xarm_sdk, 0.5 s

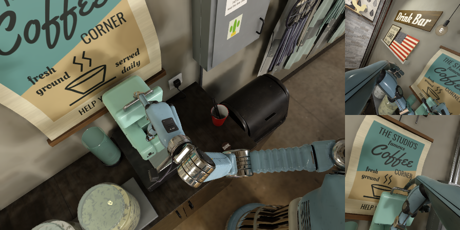R 644 -193 550, 56 -16 -81, 40 -81 44, 73, tips 16 23 127, 16 155 127, 7 69 81, -9 63 71, -20 61 63. L 438 189 742, 23 -90 -37, -96 -27 7, 108, tips 16 -23 126, 25 -155 127, 7 -155 127, -11 -156 122, -28 -156 103. Camera 446 111 1190, 15 -44 -88, -98 -16 -9
right.set_servo_cartesian([643.9, -192.8, 550.0, 151.7, -22.8, 37.8])
right.set_gripper_position(571)
right.move_thumb(16.1, 23.2, 126.6)
right.move_index(16.2, 155.4, 127.3)
right.move_middle(7.2, 69.0, 81.3)
right.move_ring(-9.1, 63.0, 71.5)
right.move_little(-20.3, 60.6, 62.7)
left.set_servo_cartesian([437.6, 188.7, 742.4, 169.8, -67.9, -64.6])
left.set_gripper_position(850)
left.move_thumb(16.1, -22.8, 126.3)
left.move_index(24.9, -155.3, 127.3)
left.move_middle(6.5, -155.1, 127.3)
left.move_ring(-11.4, -155.8, 122.4)
left.move_little(-28.0, -155.7, 103.1)

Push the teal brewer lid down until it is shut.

right.set_servo_cartesian([587.8, -145.7, 460.4, 136.8, -8.1, 37.6])
right.set_gripper_position(569)
right.move_thumb(16.2, 23.0, 126.6)
right.move_index(16.1, 155.0, 127.5)
right.move_middle(7.4, 68.9, 80.6)
right.move_ring(-10.0, 63.6, 71.0)
right.move_little(-20.0, 60.3, 61.9)
left.set_servo_cartesian([437.2, 189.2, 742.5, 169.9, -68.0, -64.6])
